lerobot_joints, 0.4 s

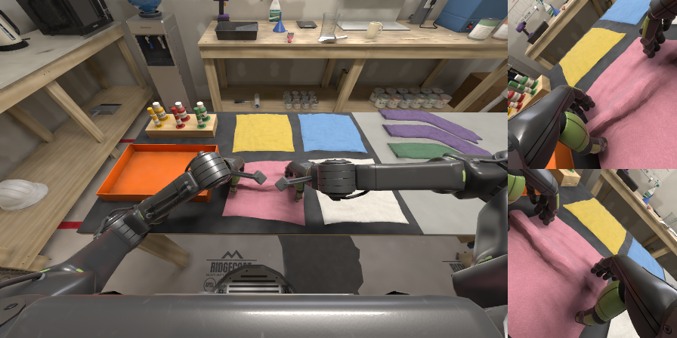R joints 82 50 -99 136 -142 77 -96, 392 -128 27, 1 1 -100, 99 17 1, 78, tips 16 1 125, 21 93 126, 4 94 126, -13 94 122, -28 94 107. L joints 37 23 -51 127 18 -103 51, 415 55 21, 2 -1 -100, -98 18 -2, 61, tips 15 -9 124, 21 -85 125, 4 -85 125, -12 -84 122, -27 -84 111. Torso joints 355. Base. Head 0 52. Camera 97 -1 496, 61 0 -79, 0 -100 0
{"right_j1.pos": 81.9, "right_j2.pos": 50.5, "right_j3.pos": -98.6, "right_j4.pos": 136.5, "right_j5.pos": -142.2, "right_j6.pos": 76.7, "right_j7.pos": -95.8, "right_grip.pos": 81, "right_thumb_x.pos": 15.6, "right_thumb_y.pos": 0.6, "right_thumb_z.pos": 124.6, "right_index_x.pos": 20.8, "right_index_y.pos": 93.3, "right_index_z.pos": 125.8, "right_middle_x.pos": 3.9, "right_middle_y.pos": 93.8, "right_middle_z.pos": 125.6, "right_ring_x.pos": -12.7, "right_ring_y.pos": 93.9, "right_ring_z.pos": 121.7, "right_little_x.pos": -27.6, "right_little_y.pos": 94.4, "right_little_z.pos": 107.1, "left_j1.pos": 37.1, "left_j2.pos": 22.8, "left_j3.pos": -50.8, "left_j4.pos": 127.0, "left_j5.pos": 18.0, "left_j6.pos": -102.6, "left_j7.pos": 50.7, "left_grip.pos": 63, "left_thumb_x.pos": 15.4, "left_thumb_y.pos": -9.0, "left_thumb_z.pos": 124.3, "left_index_x.pos": 20.8, "left_index_y.pos": -84.5, "left_index_z.pos": 125.3, "left_middle_x.pos": 4.4, "left_middle_y.pos": -84.9, "left_middle_z.pos": 125.2, "left_ring_x.pos": -12.3, "left_ring_y.pos": -83.9, "left_ring_z.pos": 121.6, "left_little_x.pos": -27.1, "left_little_y.pos": -83.9, "left_little_z.pos": 110.6, "t1.pos": 355.0, "forward.pos": 0.0, "left.pos": 0.0, "turn_left.pos": 0.0, "pan.pos": 0.0, "tilt.pos": 52.1}

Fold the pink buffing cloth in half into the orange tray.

{"right_j1.pos": 81.7, "right_j2.pos": 50.6, "right_j3.pos": -98.7, "right_j4.pos": 136.5, "right_j5.pos": -142.4, "right_j6.pos": 76.6, "right_j7.pos": -95.8, "right_grip.pos": 76, "right_thumb_x.pos": 15.6, "right_thumb_y.pos": 5.9, "right_thumb_z.pos": 124.6, "right_index_x.pos": 20.9, "right_index_y.pos": 92.2, "right_index_z.pos": 126.0, "right_middle_x.pos": 3.9, "right_middle_y.pos": 91.8, "right_middle_z.pos": 125.6, "right_ring_x.pos": -12.7, "right_ring_y.pos": 92.8, "right_ring_z.pos": 121.7, "right_little_x.pos": -27.3, "right_little_y.pos": 94.0, "right_little_z.pos": 107.2, "left_j1.pos": 37.1, "left_j2.pos": 22.7, "left_j3.pos": -50.9, "left_j4.pos": 127.1, "left_j5.pos": 17.9, "left_j6.pos": -102.8, "left_j7.pos": 50.8, "left_grip.pos": 48, "left_thumb_x.pos": 14.9, "left_thumb_y.pos": -17.3, "left_thumb_z.pos": 124.1, "left_index_x.pos": 20.8, "left_index_y.pos": -76.7, "left_index_z.pos": 125.3, "left_middle_x.pos": 4.4, "left_middle_y.pos": -78.0, "left_middle_z.pos": 125.2, "left_ring_x.pos": -12.3, "left_ring_y.pos": -77.8, "left_ring_z.pos": 121.6, "left_little_x.pos": -27.1, "left_little_y.pos": -79.9, "left_little_z.pos": 109.6, "t1.pos": 355.0, "forward.pos": 0.1, "left.pos": 0.0, "turn_left.pos": 0.0, "pan.pos": 0.1, "tilt.pos": 52.1}
